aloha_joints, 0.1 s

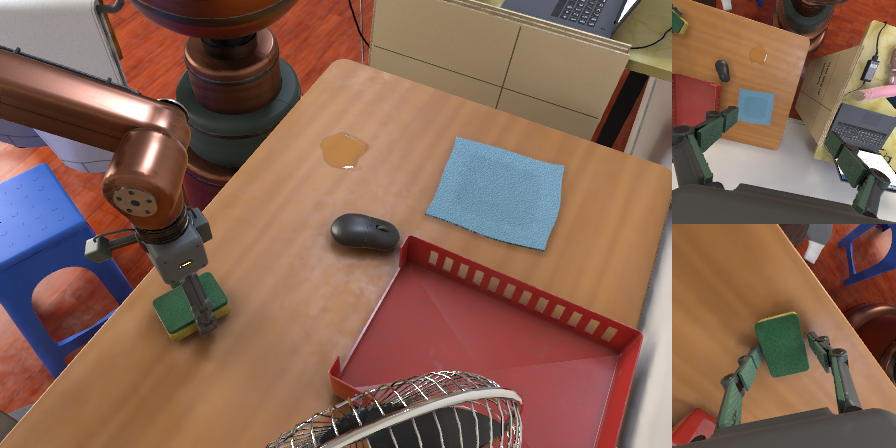R joints -17 80 -8 116 69 -70 -40, 343 -580 32, 0 -1 -100, -90 45 0, 81. L joints 107 40 -57 100 112 -106 89, 510 -8 490, 0 0 -100, 0 100 0, 138. Torso joints 391. Camera 733 -854 775, -29 53 -80, 88 48 0
[1.860, 0.694, -1.000, 1.749, 1.960, -1.858, 1.556, 1.00, -0.293, 1.402, -0.135, 2.022, 1.207, -1.218, -0.697, 0.58, 0.391]

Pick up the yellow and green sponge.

[1.860, 0.694, -1.000, 1.749, 1.960, -1.858, 1.556, 1.00, -0.292, 1.401, -0.136, 2.021, 1.207, -1.219, -0.698, 0.31, 0.391]
